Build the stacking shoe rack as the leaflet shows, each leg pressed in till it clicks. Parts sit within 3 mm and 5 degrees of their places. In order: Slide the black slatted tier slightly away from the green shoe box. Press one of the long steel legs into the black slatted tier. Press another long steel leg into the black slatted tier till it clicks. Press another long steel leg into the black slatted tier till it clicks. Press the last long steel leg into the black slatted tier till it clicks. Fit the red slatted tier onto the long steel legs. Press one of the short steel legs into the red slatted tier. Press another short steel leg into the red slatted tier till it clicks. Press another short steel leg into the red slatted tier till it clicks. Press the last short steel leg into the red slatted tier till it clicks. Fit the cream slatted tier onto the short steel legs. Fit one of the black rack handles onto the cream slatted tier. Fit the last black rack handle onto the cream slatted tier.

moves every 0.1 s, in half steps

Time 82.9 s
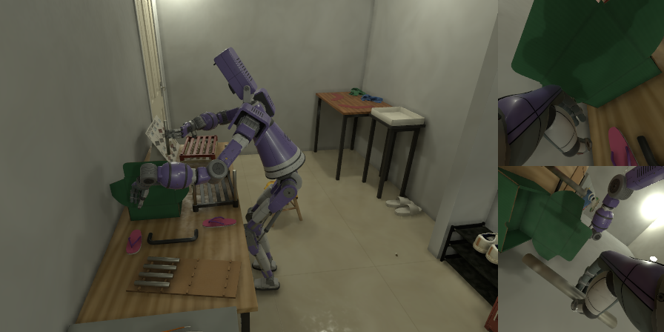C526 R383655666404500471529500404014t515531624i520560626m504560625r488558621e455662768 L371697552469594485544500410030t515476624i521431625m504430625r487430622e459663564

hold
hold
hold
R512518514
R526540529
R539560545
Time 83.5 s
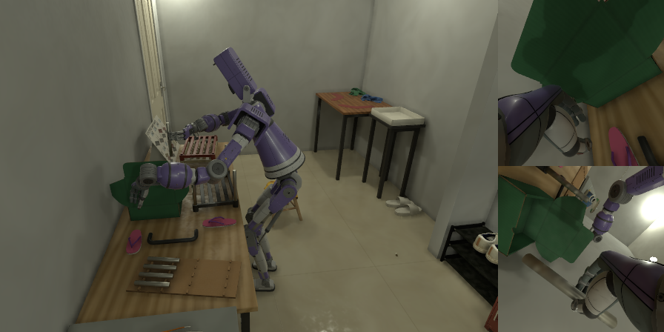C526 R386661670404500471529500404014t515531624i520560626m504560625r488558621e459665770 L371697552469594485544500410030t515476624i521431625m504430625r487430622e459663564

R547568554
R551576556
R552578558
R551576556i500484494r501495497
R549576558
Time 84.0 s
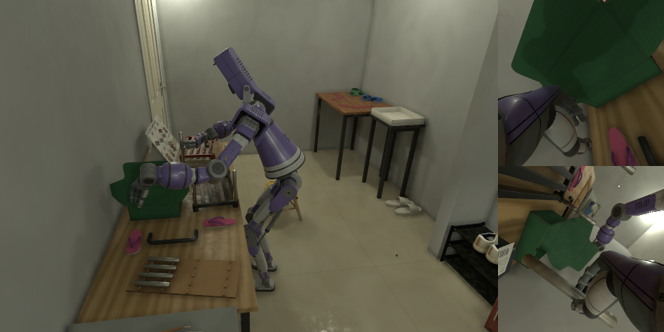C526 R400681685404500471529500404014t515531624i521560626m504560625r488559621e481674780 L371697552469594485544500410030t515476624i521431625m504430625r487430622e459663564

R549578558
R547574554r500496498
R538566543
R524552528
R511528513
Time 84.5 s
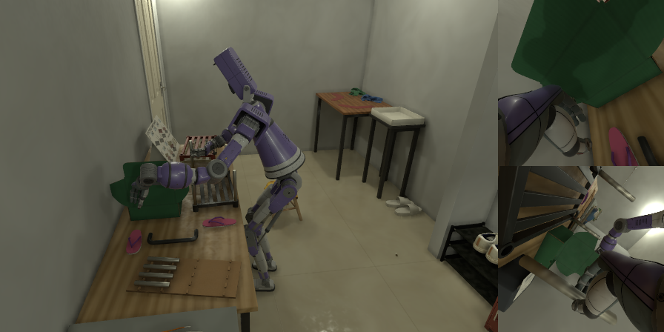C526 R409697696404500471529500404014t514531624i521560626m504561625r488560621e500678783 L371697553469594485544500410030t515476624i521431625m504430625r487430622e459663564

R502508504
hold
hold
R498508499
R498516496503500500500
R500522497
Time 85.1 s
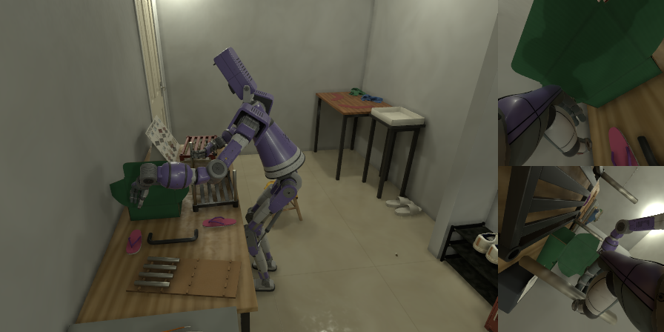C526 R409700696404501471529501404014t514531624i521560626m504561625r488560621e500679782 L371697553469594485544500410030t515476624i521431625m504430625r487430622e459663564

R498520499t500525490
R498520499
R500518500
R500518500
R500516500
